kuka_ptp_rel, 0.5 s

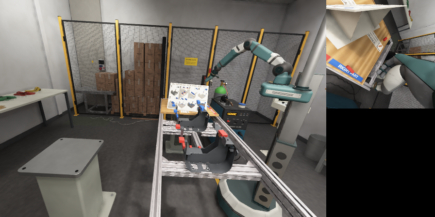R joints 20 50 83 15 -54, 676 -242 252, -6 -50 -87, 89 36 -27, 25, tips 15 27 124, 21 67 125, 4 67 125. Torso joints 937. Base. Camera 101 1387 517, 57 -75 -34, -78 -62 5

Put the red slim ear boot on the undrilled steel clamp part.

PTP_REL {A1 0.02, A2 14.29, A3 -5.70, A4 -8.38, A5 -0.13}
